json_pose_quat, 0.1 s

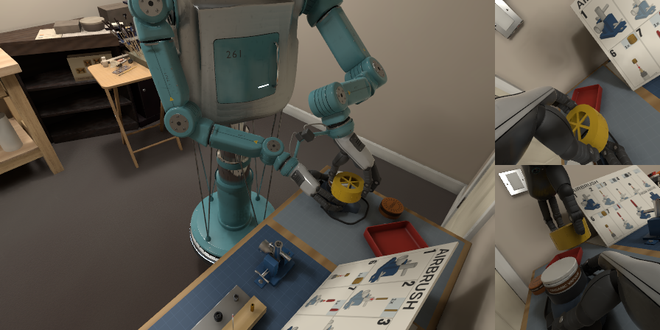R 453 148 33, 33 85 -41, 93 -36 0, 84, tips 16 -2 125, 22 95 126, 5 100 126. L 513 120 132, 0 0 -100, -84 -54 0, 69, tips 15 -6 125, 21 -91 127, 4 -89 125. Base. Camera 900 -332 656, -69 30 -66, 38 92 2
{"right": {"position": [0.453, 0.148, 0.033], "rotation": [0.305, -0.693, -0.475, -0.449], "gripper": 0.084, "thumb": [0.016, -0.002, 0.125], "index": [0.022, 0.095, 0.126], "middle": [0.005, 0.100, 0.126]}, "left": {"position": [0.513, 0.120, 0.132], "rotation": [0.000, -0.876, 0.482, -0.002], "gripper": 0.069, "thumb": [0.015, -0.006, 0.125], "index": [0.021, -0.091, 0.127], "middle": [0.004, -0.089, 0.125]}, "base": [0.000, 0.000, 0.000]}

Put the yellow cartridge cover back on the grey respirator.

{"right": {"position": [0.453, 0.148, 0.030], "rotation": [0.304, -0.694, -0.476, -0.447], "gripper": 0.069, "thumb": [0.015, 0.028, 0.125], "index": [0.020, 0.075, 0.127], "middle": [0.005, 0.086, 0.127]}, "left": {"position": [0.471, 0.144, 0.128], "rotation": [-0.002, -0.880, 0.476, 0.002], "gripper": 0.054, "thumb": [0.016, -0.031, 0.123], "index": [0.020, -0.077, 0.127], "middle": [0.005, -0.078, 0.123]}}
